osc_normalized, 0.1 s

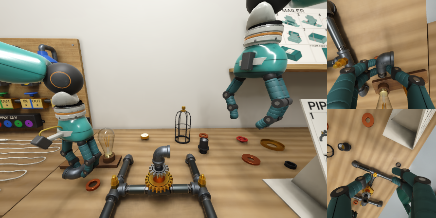R 507 -97 226, 0 0 -100, -73 -68 0, 45, tips 0 -32 145, 12 31 147, -12 31 147. L 421 310 74, 1 0 -100, 4 100 0, 16, tips 0 17 144, 12 -17 146, -12 -14 146. Base. Head 14 15. Camera 198 24 314, 94 24 -25, 25 -97 0

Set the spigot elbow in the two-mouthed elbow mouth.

[0.000, 0.000, 0.000, 0.000, 0.000, 0.000, 0.27, 0.000, 0.000, 0.000, 0.000, 0.000, 0.000, 0.000, 0.000, 0.000, 0.000, 0.000, 0.000, 0.000, 0.000, 0.000, 0.99, 0.000, 0.000, 0.000, 0.000, 0.000, 0.000, 0.000, 0.000, 0.000, -0.008, 0.051, -0.032, 0.000, 0.000]
